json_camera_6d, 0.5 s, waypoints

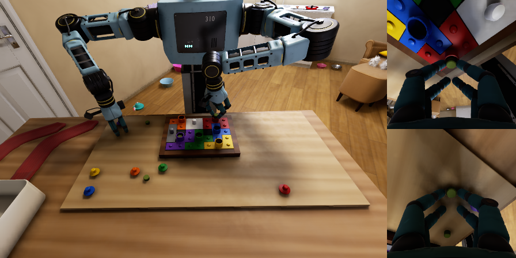R -313 0 751, 8 72 69, -53 -56 64, 21, tips 19 -19 131, 19 18 131, -19 18 131, -19 -18 131. L 104 -74 739, 20 60 78, -73 -43 52, 17, tips 19 16 131, 19 -17 131, -19 -9 129, -19 9 129. Base. Camera 522, -4 -74 -67
{"right": {"position": [-0.313, 0.000, 0.751], "rotation": [-0.845, 0.414, -0.338, -0.528, -0.556, 0.642], "gripper": 0.021, "thumb": [0.019, -0.019, 0.131], "index": [0.019, 0.018, 0.131], "middle": [-0.019, 0.018, 0.131], "ring": [-0.019, -0.018, 0.131]}, "left": {"position": [0.104, -0.074, 0.739], "rotation": [-0.648, 0.675, -0.352, -0.735, -0.434, 0.521], "gripper": 0.017, "thumb": [0.019, 0.016, 0.131], "index": [0.019, -0.017, 0.131], "middle": [-0.019, -0.009, 0.129], "ring": [-0.019, 0.009, 0.129]}, "base": [0.000, 0.000, 0.000]}

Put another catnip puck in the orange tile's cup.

{"right": {"position": [-0.313, -0.019, 0.733], "rotation": [-0.842, 0.418, -0.341, -0.534, -0.553, 0.639], "gripper": 0.000, "thumb": [0.019, -0.012, 0.130], "index": [0.019, 0.010, 0.129], "middle": [-0.019, 0.010, 0.129], "ring": [-0.019, -0.011, 0.129]}, "left": {"position": [0.112, -0.083, 0.728], "rotation": [-0.652, 0.669, -0.358, -0.734, -0.437, 0.521], "gripper": 0.028, "thumb": [0.019, 0.023, 0.131], "index": [0.019, -0.022, 0.131], "middle": [-0.019, -0.021, 0.130], "ring": [-0.019, 0.021, 0.130]}, "base": [0.000, 0.000, 0.000]}
